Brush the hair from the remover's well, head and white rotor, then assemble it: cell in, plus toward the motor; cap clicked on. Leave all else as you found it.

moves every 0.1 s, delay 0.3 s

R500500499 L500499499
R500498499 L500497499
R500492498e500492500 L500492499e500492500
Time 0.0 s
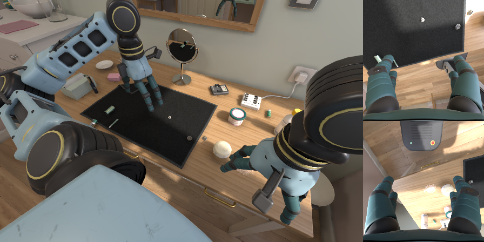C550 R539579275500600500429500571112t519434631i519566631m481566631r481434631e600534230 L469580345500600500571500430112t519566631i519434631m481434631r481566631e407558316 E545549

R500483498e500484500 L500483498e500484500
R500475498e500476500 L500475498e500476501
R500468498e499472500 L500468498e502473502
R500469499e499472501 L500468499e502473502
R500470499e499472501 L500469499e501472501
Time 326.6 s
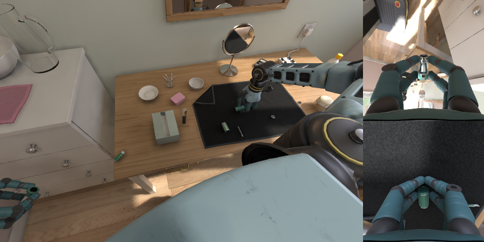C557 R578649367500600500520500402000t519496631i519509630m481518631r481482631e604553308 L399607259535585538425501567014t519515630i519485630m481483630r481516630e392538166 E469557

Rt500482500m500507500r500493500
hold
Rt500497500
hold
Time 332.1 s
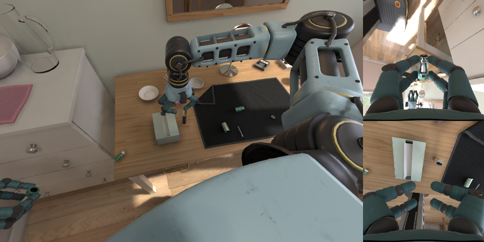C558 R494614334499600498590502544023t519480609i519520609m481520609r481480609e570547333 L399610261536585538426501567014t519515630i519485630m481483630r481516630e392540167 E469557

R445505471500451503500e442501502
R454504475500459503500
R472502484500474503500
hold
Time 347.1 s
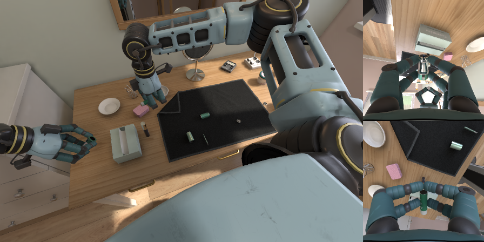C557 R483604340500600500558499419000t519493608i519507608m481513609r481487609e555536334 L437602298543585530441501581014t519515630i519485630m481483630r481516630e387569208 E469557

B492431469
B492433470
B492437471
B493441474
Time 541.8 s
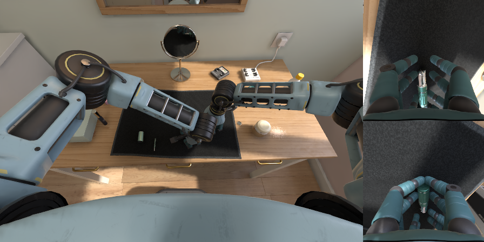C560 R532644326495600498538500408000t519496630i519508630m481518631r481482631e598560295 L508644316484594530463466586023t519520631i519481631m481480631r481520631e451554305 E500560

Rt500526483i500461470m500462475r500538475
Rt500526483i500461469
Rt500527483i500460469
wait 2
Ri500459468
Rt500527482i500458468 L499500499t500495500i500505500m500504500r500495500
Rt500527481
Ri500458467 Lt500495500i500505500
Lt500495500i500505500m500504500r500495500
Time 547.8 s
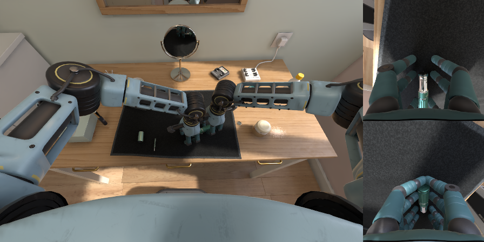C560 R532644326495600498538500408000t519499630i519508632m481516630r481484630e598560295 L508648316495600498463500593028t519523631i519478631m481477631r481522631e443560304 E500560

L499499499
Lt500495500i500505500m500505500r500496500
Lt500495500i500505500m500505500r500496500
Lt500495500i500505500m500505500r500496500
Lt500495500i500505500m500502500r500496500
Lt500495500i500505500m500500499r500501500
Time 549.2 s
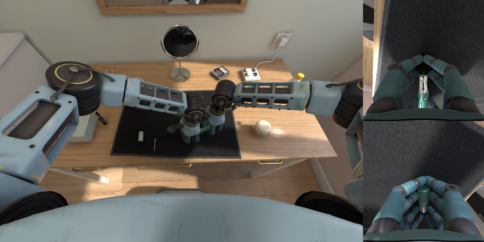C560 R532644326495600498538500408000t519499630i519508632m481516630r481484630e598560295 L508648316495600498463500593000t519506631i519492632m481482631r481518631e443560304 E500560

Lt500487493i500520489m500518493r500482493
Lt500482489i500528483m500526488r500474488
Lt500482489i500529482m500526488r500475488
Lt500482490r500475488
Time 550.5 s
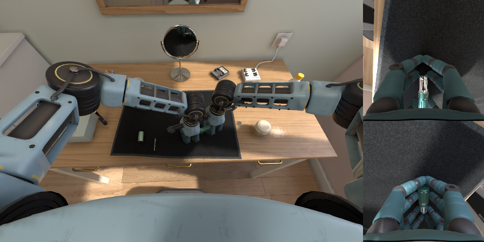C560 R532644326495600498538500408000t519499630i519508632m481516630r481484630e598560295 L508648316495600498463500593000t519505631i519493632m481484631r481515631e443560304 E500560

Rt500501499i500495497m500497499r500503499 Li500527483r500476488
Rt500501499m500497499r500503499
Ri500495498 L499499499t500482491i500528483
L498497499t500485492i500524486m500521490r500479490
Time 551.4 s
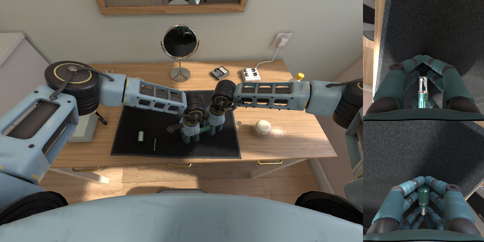C560 R532644326495600498538500408000t519496630i519509631m481518631r481482631e598560295 L508647316495600498463500593000t519504631i519493632m481485631r481515631e442559304 E500560

Lt500498498
Li500506497
hold
hold
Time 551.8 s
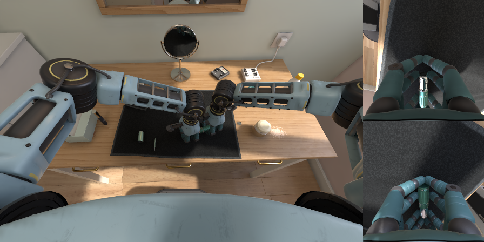C560 R532644326495600498538500408000t519496630i519509631m481518631r481482631e598560295 L508644316495600498463500593000t519505631i519493632m481484631r481516631e441558304 E500560

Li500505498
hold
Lt500498499
Rt500501499
L500499498503500500500i500504497
L500499498507500502500i500504498
L500499497510500504500i500504498
L500500497512500505500
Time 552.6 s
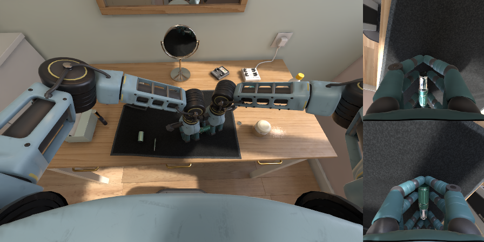C560 R532644326495600498538500408000t519496630i519509631m481518631r481482631e598560295 L507644316495600498463500593000t519506630i519493631m481484631r481516631e441558305 E500560

L500500498513500505500
L500499498513500505500
Rt500502499 L500499498511500504500
hold
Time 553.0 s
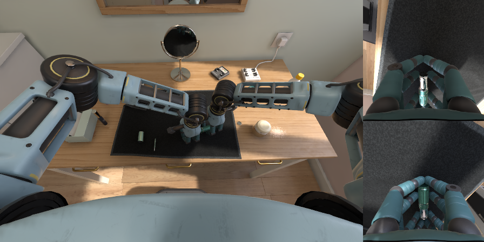C560 R532644326495600498538500408000t519496630i519509631m481518631r481482631e598560295 L508644316491599507463490592000t519506630i519493631m481484631r481516631e444557305 E500560

Li500504498
hold
hold
hold
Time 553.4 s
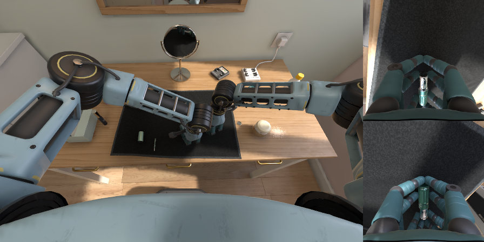C560 R532644326495600498538500408000t519496630i519509631m481518631r481482631e598560295 L508644316486597519464477590000t519506630i519493631m481484631r481516631e447555305 E500560

Lt500499499
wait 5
Li500503499
Lt500504501i500497500m500503500r500496499
Lt500511501i500490501m500502500r500498500
Lt500513501i500487501m500501500r500499500
Lt500509500i500491500
Lt500503500i500496500r500498499
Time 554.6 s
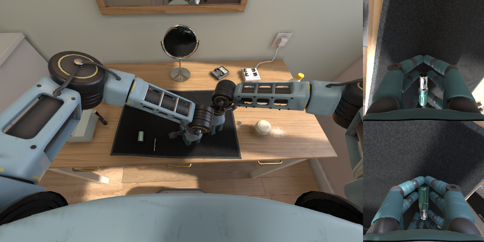C560 R532644326495600498538500408000t519496630i519509631m481518631r481482631e598560295 L508644316486597520464476590000t519508630i519492631m481484631r481516631e447555305 E500560

Lt500499500r500497499
Li500501500m500502500
Lt500498500r500496499
Ri500497498 Li500502500r500496498
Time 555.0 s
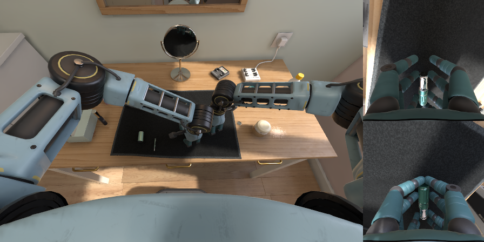C560 R532644326495600498538500408000t519496630i519509631m481518631r481482631e598560295 L508644316486597520464476590020t519518631i519482631m481484631r481517632e447555305 E500560

Lt500497500i500504500r500497499
Lt500496500i500505500m500501499r500498499
Lt500496500i500505500r500499500
Lt500496500i500505500
Lt500496500i500505500
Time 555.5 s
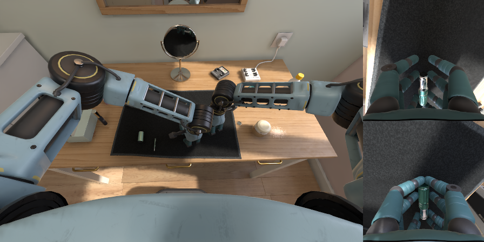C560 R532644326495600498538500408000t519496630i519509630m481518631r481482631e598560295 L508644316486597520464476590016t519516631i519484631m481483632r481516631e447555305 E500560

Lt500495500i500506500m500501500
Lt500495500i500506500
Lt500495500i500505500
Lt500499500i500503499m500504499r500495499
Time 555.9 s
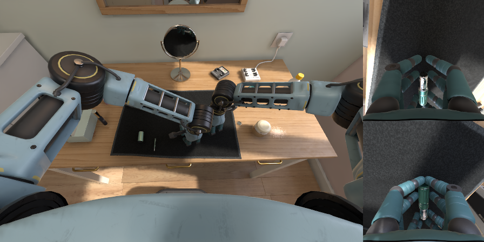C560 R532644326495600498538500408000t519496630i519509630m481518631r481482631e598560295 L508644316486597520464476590004t519510631i519490631m481483631r481517632e447555305 E500560

Lt500498498i500506497m500507498r500491497
Li500505497m500506498r500493497
Lr500494498
Ri500496499 Lt500498499
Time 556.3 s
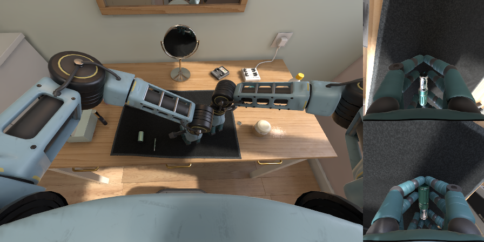C560 R532644326495600498538500408000t519496630i519509630m481518631r481482631e598560295 L508644316486597520464476590000t519507631i519493632m481483631r481517632e447555305 E500560

hold
hold
Lr500494498
hold
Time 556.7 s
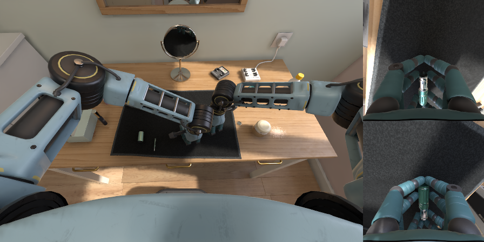C560 R532644326495600498538500408000t519496630i519509631m481518631r481482631e598560295 L508644316486597520464476590000t519508630i519495631m481484631r481515631e447555305 E500560

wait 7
Lt500499499i500503498
hold
hold
hold
Lt500498500
hold
hold
hold
R500501500 L499502499
R500503499 L499504499
R499505499 L499506499
R499506499t500501500i500497499 L499507499
R499506499t500495500i500502499m500498499r500502499 L499506499t500502500i500499500m500503499r500497499
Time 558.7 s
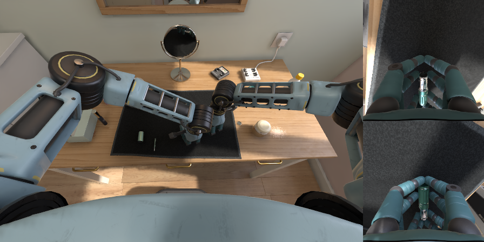C560 R532645326495600498538500408000t519496630i519509631m481518631r481482631e597560295 L508644316486597520464476590000t519508630i519494630m481484631r481515631e448555305 E500560

R500506499t500484501i500512501m500501500r500498500 L499505499t500508501i500491501m500498500r500502500
Rt500478501i500518501m500504500r500496501 Lt500512501i500486501m500495500r500505500
Rr500496501 Lt500511501i500487501r500505500
Rt500492500i500508500m500503500 Lt500506500m500496500
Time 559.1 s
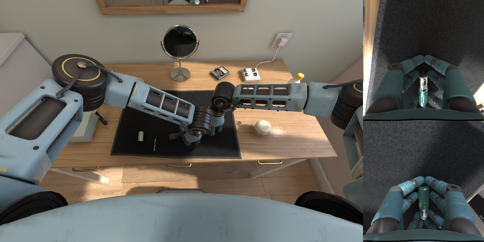C560 R532647326495600498538500408001t519493630i519510630m481519631r481482630e597561295 L508647316486597520464476590000t519509631i519493630m481484631r481516631e448557305 E500560

Rt500499500r500498500 Li500496500m500496500
Rt500499499i500498499m500498499r500503499
Rt500505498i500489497m500489497r500512497
Rt500512496i500480493m500481493r500520493 L499500499496500498500
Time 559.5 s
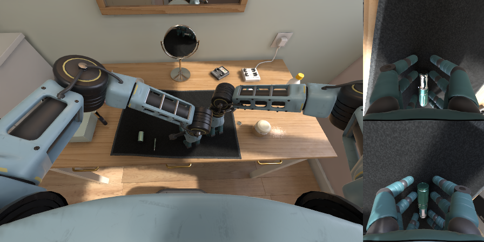C560 R532648326495600498538500408036t519474631i519526632m481522631r481478631e597561295 L508647316486597520464476590024t519521632i519480631m481480631r481521632e448557305 E500560

Rt500500501i500498499m500498500r500502499 L499501500491500495500m500497501
Rt500498502i500507502m500505501r500494501 L499501501485501492500
Rm500506502r500493501 L498502502482501491500
Rm500505501r500494501 L498501501486500493500
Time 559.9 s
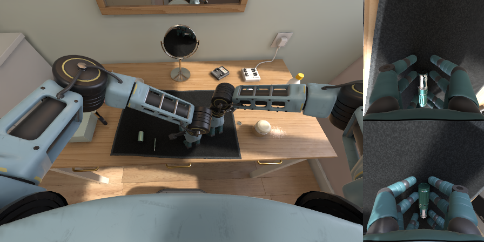C560 R532648326495600498538500408016t519481628i519513628m481518630r481483630e597561295 L507647316487598518464478591025t519521631i519479631m481479631r481521632e448557305 E500560

Ri500502501m500502500r500498500 L499500501492500496500
Lm500499500
Rm500499500r500501500 Lm500501500
L499500499m500502500
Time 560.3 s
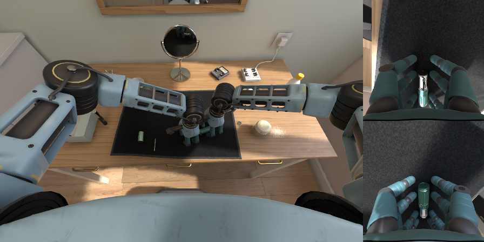C560 R532648326495600498538500408029t519477631i519523631m481523631r481477631e597561295 L507648316496600501463498593025t519521631i519479631m481477631r481521632e442560304 E500560

hold
hold
R498500499t500505500i500495500m500495500r500505500 Lt500494500i500506500m500506500r500494500
L498499498
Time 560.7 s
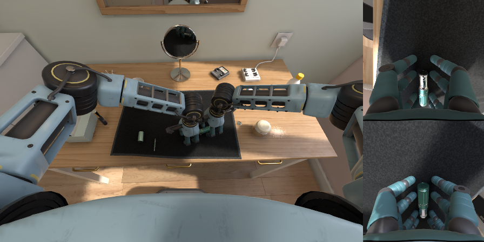C560 R532648326495600498538500408030t519477631i519523631m481523631r481477631e597561295 L507648316497600499463500593025t519521631i519479631m481478631r481521632e441560304 E500560

Rt500505500i500495500m500495500r500505500 Lt500494500m500506500r500494500
Rt500505500i500495500m500495500r500505500 Lt500494500i500506500m500506500r500494500
R499499499t500505500i500495500m500499500r500501500 Lt500494500i500506500m500501500r500499500
Rt500505500i500495500 Lt500494500i500506500m500501499r500499499
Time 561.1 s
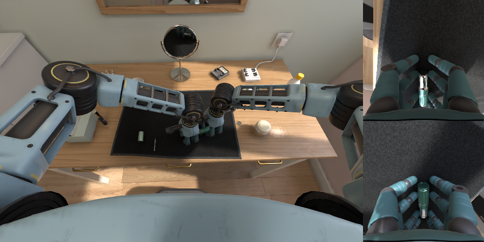C560 R532648326495600498538500408021t519482631i519519631m481519631r481481631e597561295 L507648316497600499463499593014t519515631i519484631m481482632r481517632e441560304 E500560

Rt500505500i500495500m500500499r500500499 Lt500494500i500506500
Rt500505500i500495500 Lt500494500i500506500m500501499
Rt500505500i500495500 Lt500494499i500506499
Rt500505500i500495500 Lt500494499i500506499
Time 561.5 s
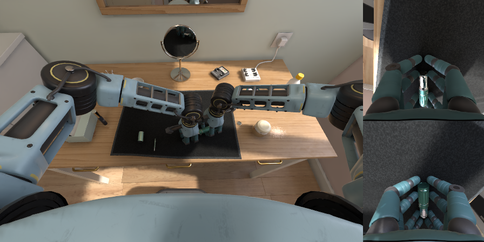C560 R532648326495600498538500408010t519487631i519514631m481519632r481481632e597561295 L507648316497600499463499593002t519509631i519490631m481482632r481517632e441560304 E500560

Rt500505500i500495500 Li500507499
Rt500505500i500495500 Lt500495499
Rt500505500i500494500 Lt500492496i500512494m500510496r500489496
Rt500506499i500493499 Lt500486492i500521488m500520492r500480492
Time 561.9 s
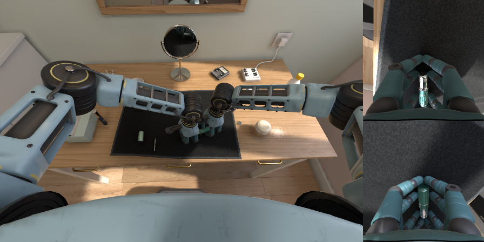C560 R532648326495600498538500408000t519494631i519508631m481519631r481481631e597561295 L507648316497600499463499593000t519505632i519492633m481482632r481517632e441560304 E500560

Rt500503499i500496498m500499500r500501500 Lt500481489i500528483m500526488r500474487
Rt500509495i500486493m500489497r500511497 Lt500482490r500475488
Rt500515491i500477487m500480492r500520492 Li500527484
Rt500518490i500473484m500475489r500525489
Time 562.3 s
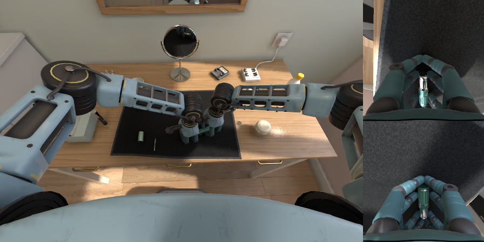C560 R532648326495600498538500408000t519495632i519508633m481519631r481481631e597561295 L507648316497600499463499593000t519503631i519493632m481485631r481514631e441560304 E500560

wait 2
R499498499 L499498499
R499497500 L499497499
R499496500 L499496499
R500496499i500473484 L500496499
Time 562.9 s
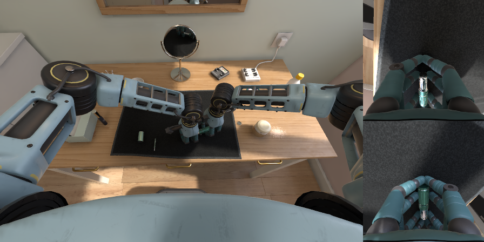C560 R532648326495600498538500408000t519497631i519507632m481517631r481483630e597561295 L507648316497600499463499593000t519503631i519493632m481485631r481514631e441560304 E500560

R500497499 Lt500489494i500518490m500516494r500484494
Lt500496498i500508496m500506498r500494498
Lt500497498i500506497m500505499r500495499
hold
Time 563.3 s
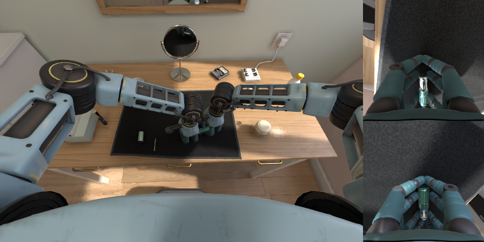C560 R532647326495600498538500408000t519497631i519507632m481517631r481483630e597561295 L507647316497600499463499593000t519503631i519493632m481485631r481514631e441559304 E500560

R499499499t500514493i500477487m500480492r500519492 Lr500494498
Rt500507496i500487493m500490496r500510496 Lt500497498m500506498
Rt500503498i500493496m500496499r500504499 L499500499i500506497
R499501499t500502498i500494497r500504499 L499502499
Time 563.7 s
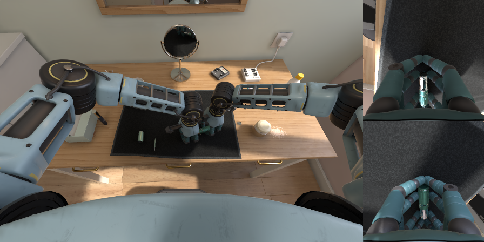C560 R532647326495600498538500408000t519497631i519507632m481517631r481483631e597561295 L507647316497600499463499593000t519505631i519492632m481484631r481515632e441559304 E500560

R499502499t500500498i500496497m500496499r500503499 L499503499t500499499i500503497m500505498r500495498
R500503499t500492500i500505499m500499500r500500499 Lt500508500i500494499m500500499r500500499
Rt500483500i500515500m500503500r500496500 L499502499t500518500i500484499m500495499r500506499
Rt500481500i500518500m500505500r500495500 Lt500519500i500483500m500494500r500507500
Rt500487500m500505500 Lm500494500r500507500
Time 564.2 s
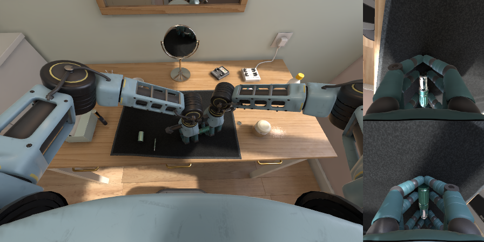C560 R532647326495600498538500408000t519493630i519508631m481518631r481482631e597561295 L507647316497600499463499593000t519507631i519492631m481483631r481516631e441560304 E500560

Rt500495500i500507500m500503500 Lt500505500i500494500r500504500
Ri500502500 L500499500i500498500m500498500
Rt500501500 Lt500499500
Lt500498499i500504499m500505499r500494499
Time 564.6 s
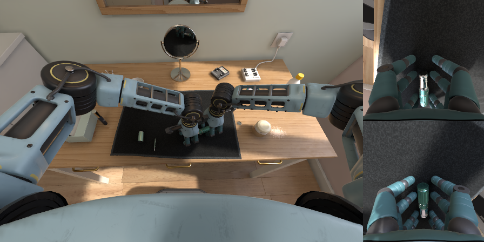C560 R532648326495600498538500408033t519475631i519524631m481523631r481477631e597561295 L507648316497600499463499593033t519525631i519476631m481477631r481523631e441560304 E500560

Ri500499500 Lt500493498i500511497m500512497r500488497
L496499498t500501500i500499500m500501500r500499500
Rt500501500 L491497496t500501501i500498501m500496501r500504501
R497499498500500499500i500499500 L485494493t500502501m500493501r500507501e486491501
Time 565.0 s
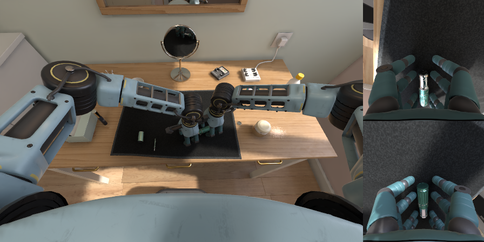C560 R532648326495600498538500408032t519476631i519525631m481523631r481477631e597561295 L507648316497600499463499593030t519524631i519477631m481479631r481521631e441560304 E500560

R494499497501501497500 L480489491m500496501r500504501
R491499496502501496500 L481485492500501498500
R490499495502501495500 L487484496501501495500
R491499496502501496500 L495483500503502489500
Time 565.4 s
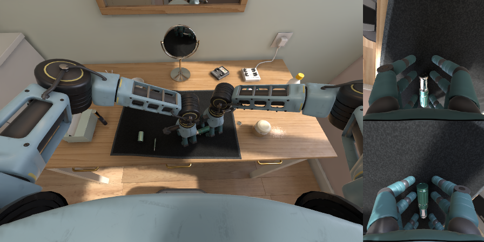C560 R531647326496600498538500408030t519477631i519523631m481523631r481477631e596561296 L503646314497600500463499593030t519523631i519477631m481477631r481523631e437557304 E500560

L500480503504504484500m500501500
Rt500504500i500495500m500495500r500505500 L502476504505505480500
L502473505506505478500
Rt500504500i500495500m500495500 L502473506506505478500
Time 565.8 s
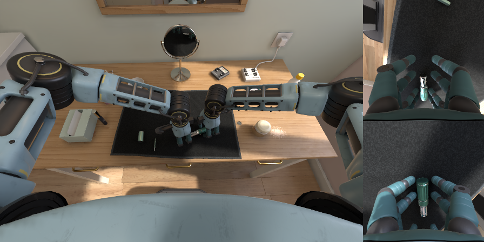C560 R529647325501600500537500407030t519477631i519523631m481523631r481477631e593561297 L501641314504600502465500593030t519523631i519477631m481476631r481524631e431555304 E500560

Rt500504500i500495500m500495500r500505500 L502473506506505477500
Rt500504500i500495500m500495500 L502473506506505477500
R500499499t500504499i500493498m500493498r500506498 L503473506506505477500
Rt500513494i500479490m500479490r500520491 L503474506506505477500
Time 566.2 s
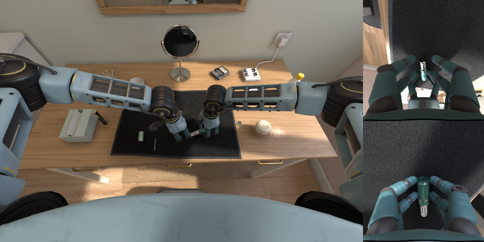C560 R529647325501600500537500407022t519481631i519519631m481519631r481481631e593561298 L502632316529595508470501596030t519523631i519477631m481477631r481524631e417553300 E500560

Rt500521490i500467481m500467481r500532482 L503474506506505477500e472502481
Rt500523488i500464478m500464478r500535479 L502476505506505479500
Rm500465479 L502480504505504483500
L502486502503503488500
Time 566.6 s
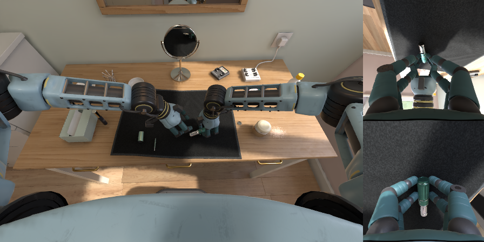C560 R529647325501600500537500407017t519483630i519517631m481517631r481483631e593561298 L504623318553584511477502597030t519523631i519477631m481477631r481524631e405553294 E500560

Rt499521490 L501493501
L501497500501500497500
hold
hold
